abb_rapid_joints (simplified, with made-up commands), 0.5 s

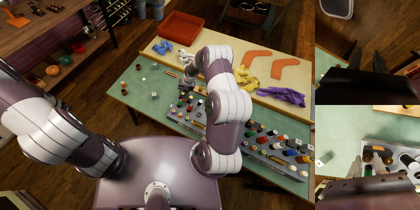R joints -1 43 32 77 3 26 -171, 496 -175 112, 3 2 -100, -19 -98 -3, 34. L joints 52 11 37 103 0 29 -52, 265 453 227, 0 0 -100, 0 100 0, 34. Torso joints 809. Base. Head 0 62. Camera 7 1 866, 47 0 -88, 0 -100 0
T_ROB_R: MoveAbsJ [-1.1,42.7,31.8,77.5,3.0,26.0,-170.7], v10, fine, tool0;
T_ROB_R: g_MoveTo 34.1;
T_ROB_L: MoveAbsJ [52.4,10.7,36.7,103.4,0.3,29.0,-52.4], v10, fine, tool0;
T_ROB_L: g_MoveTo 33.7;
Set_torso [809.4];
Set_base [0.0,0.0,0.0];
Set_head [0.0,62.1];

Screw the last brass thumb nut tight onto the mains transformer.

T_ROB_R: MoveAbsJ [-0.9,42.7,31.8,77.5,3.7,26.0,-170.1], v10, fine, tool0;
T_ROB_R: g_MoveTo 0.0;
T_ROB_L: MoveAbsJ [52.4,10.6,36.7,103.5,0.3,29.0,-52.3], v10, fine, tool0;
Set_base [0.1,-0.1,0.0];
Set_head [-0.1,62.1];
